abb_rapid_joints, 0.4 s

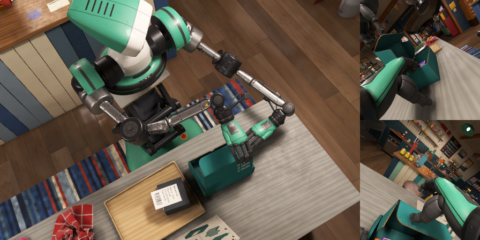R joints 91 -2 -77 73 23 -92 78, 612 99 1129, 38 -7 -92, 90 -19 39, 65, tips 15 7 125, 21 86 125, 4 86 125, -12 87 122, -27 89 109. L joints 52 27 -19 43 102 -100 -96, 539 212 918, -3 -56 -83, 5 83 -56, 89, tips 15 5 124, 21 -99 125, 4 -99 125, -12 -99 122, -27 -97 106. Torso joints 291. Base. Camera 926 -293 2395, -40 20 -89, 60 79 -9
T_ROB_R: MoveAbsJ [91.1,-2.1,-76.8,72.5,23.0,-91.6,77.9], vmax, fine, tool0;
T_ROB_R: g_MoveTo 64.7;
T_ROB_R: Set_thumb [14.9,6.6,124.6];
T_ROB_R: Set_index [21.0,86.3,125.3];
T_ROB_R: Set_middle [4.1,86.4,125.0];
T_ROB_R: Set_ring [-12.1,86.7,121.6];
T_ROB_R: Set_little [-27.5,89.2,108.8];
T_ROB_L: MoveAbsJ [52.0,27.1,-18.8,42.8,102.2,-100.3,-95.8], vmax, fine, tool0;
T_ROB_L: g_MoveTo 88.8;
T_ROB_L: Set_thumb [15.2,5.1,124.2];
T_ROB_L: Set_index [21.2,-98.6,124.9];
T_ROB_L: Set_middle [4.2,-98.7,125.0];
T_ROB_L: Set_ring [-12.4,-98.6,121.6];
T_ROB_L: Set_little [-27.3,-97.5,105.9];
Set_torso [290.6];
Set_base [0.0,0.0,0.0];

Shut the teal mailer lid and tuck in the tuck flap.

T_ROB_R: MoveAbsJ [88.7,-1.9,-77.3,76.9,28.0,-96.0,80.5], vmax, fine, tool0;
T_ROB_R: g_MoveTo 64.1;
T_ROB_R: Set_thumb [15.2,7.0,123.8];
T_ROB_R: Set_index [21.3,87.0,125.3];
T_ROB_R: Set_ring [-11.8,86.1,121.6];
T_ROB_L: MoveAbsJ [52.2,26.9,-20.0,42.0,100.4,-99.5,-96.0], vmax, fine, tool0;
T_ROB_L: g_MoveTo 74.0;
T_ROB_L: Set_thumb [15.2,4.5,124.1];
T_ROB_L: Set_index [20.9,-85.0,126.3];
T_ROB_L: Set_middle [4.1,-87.1,126.1];
T_ROB_L: Set_ring [-12.4,-98.8,121.5];
T_ROB_L: Set_little [-28.1,-98.5,104.9];
Set_base [0.1,-0.1,0.0];
